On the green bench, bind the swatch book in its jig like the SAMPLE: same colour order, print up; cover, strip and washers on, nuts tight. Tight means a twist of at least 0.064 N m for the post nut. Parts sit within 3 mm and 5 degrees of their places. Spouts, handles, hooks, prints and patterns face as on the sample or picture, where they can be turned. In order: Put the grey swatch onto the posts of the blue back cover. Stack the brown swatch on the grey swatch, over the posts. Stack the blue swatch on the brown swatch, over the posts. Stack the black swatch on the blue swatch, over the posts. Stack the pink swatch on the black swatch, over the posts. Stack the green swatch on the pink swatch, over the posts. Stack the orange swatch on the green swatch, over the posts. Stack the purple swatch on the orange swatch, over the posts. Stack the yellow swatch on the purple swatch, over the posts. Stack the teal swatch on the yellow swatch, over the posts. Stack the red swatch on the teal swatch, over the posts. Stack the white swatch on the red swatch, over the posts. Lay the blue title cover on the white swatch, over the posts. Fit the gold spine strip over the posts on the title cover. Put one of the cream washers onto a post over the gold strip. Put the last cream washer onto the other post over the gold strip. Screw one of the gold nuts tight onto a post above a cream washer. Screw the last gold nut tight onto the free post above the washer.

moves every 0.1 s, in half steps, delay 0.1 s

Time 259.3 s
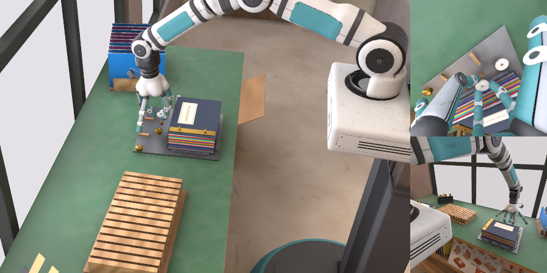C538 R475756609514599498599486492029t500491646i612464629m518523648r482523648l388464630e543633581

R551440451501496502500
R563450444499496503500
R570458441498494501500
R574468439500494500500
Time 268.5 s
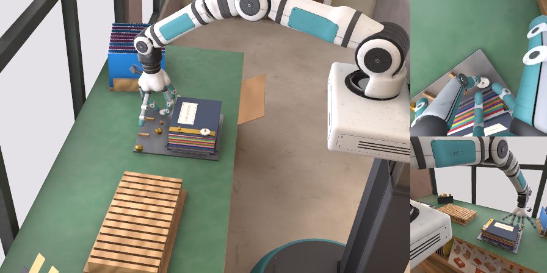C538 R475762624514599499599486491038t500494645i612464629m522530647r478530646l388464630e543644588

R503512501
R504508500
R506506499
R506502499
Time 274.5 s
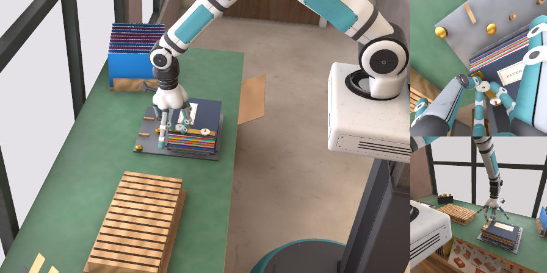C538 R490747579515599498599486504028t500496644i612464629m518526649r483525649l388464630e549610566

Rt500495503
Rt500494503
Rt500494501m503504500r498503500
Rm502503500r498503499
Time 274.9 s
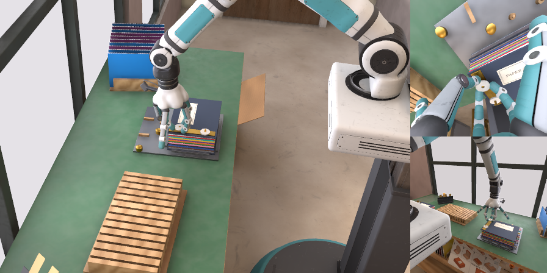C538 R491747579515599498599486504029t500494645i612464629m518525648r483525649l388464630e549610566

Rt500495500
Rt500495500m502503500r497504500
Rt500494501m501502500
Rt500491503m501501500
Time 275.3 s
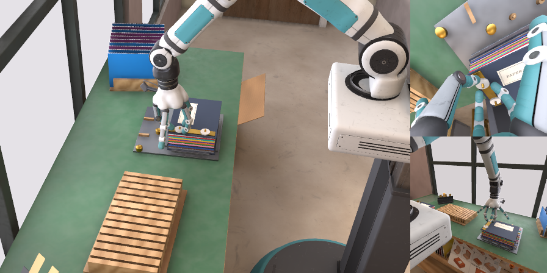C538 R490748579515599498599486504037t500491643i612464629m520529648r481529648l388464630e549611566

Rt500487506r499501501
Rt500489506
Rt500492504
Rt500494504
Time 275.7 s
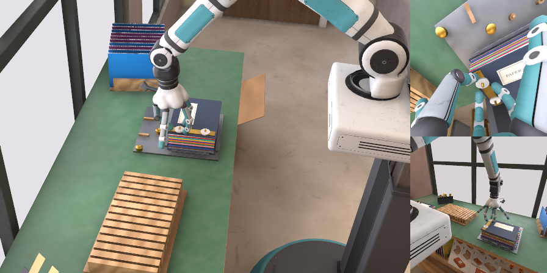C538 R490747579514599498599486504042t500487645i612464629m521530648r479531649l388464630e549610566

Rt500497503
Rt500499502
Rt500499502
Rt500498503
R504498500t500496503
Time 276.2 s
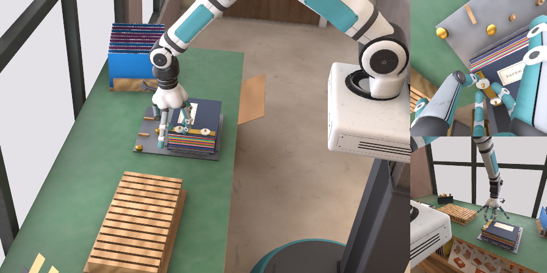C538 R490747579514599498599486504040t500489645i612464629m521530648r479531649l388464630e549610566

R504490500t500493504
R504478500t500491503
R503468501t500494501
R503470501t500500498m501501499r499501499
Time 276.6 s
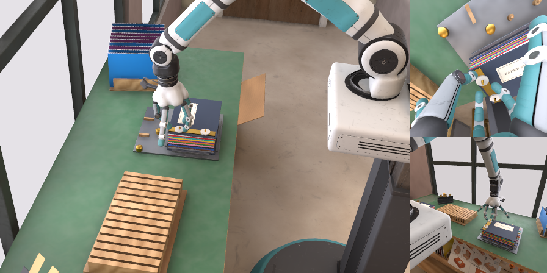C538 R490744579514599498599486504045t500482649i612464629m521530648r479531649l388464630e550609566

R503480501t500504498r498502499
R503488501m502502499r497502499
Rt500503499m501501499r498501499
Rr499500499
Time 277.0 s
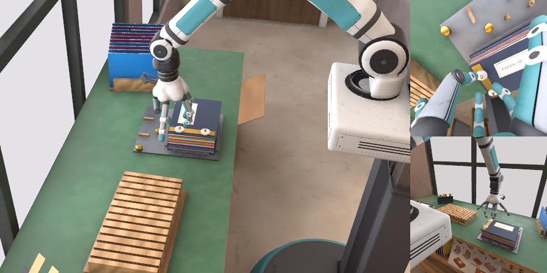C538 R490740579514599498599486504046t500485647i612464629m522531647r477532648l388464630e552606565

hold
Rm501501500
Rt500489504i496501503m505506502r496505501l504501503
Rt500465508i488504509m515519504r486519503l512504509
Rt500441504i479507514m522529502r478530502l520507514
Rt500447499i478507514m523531499r477531499l522507514
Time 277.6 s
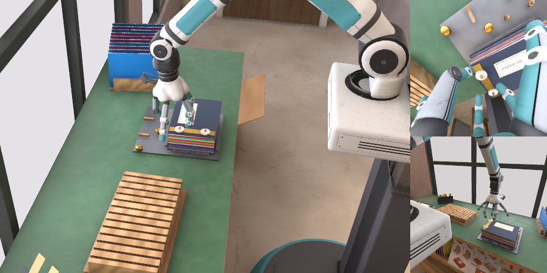C538 R490740579515599498599486504080t500463653i605466635m531543650r469543650l395466635e552606565

Rt500459493m518525496r482524496l516505509
Rt500478493
Rt500489496i496501502
Rr499502499
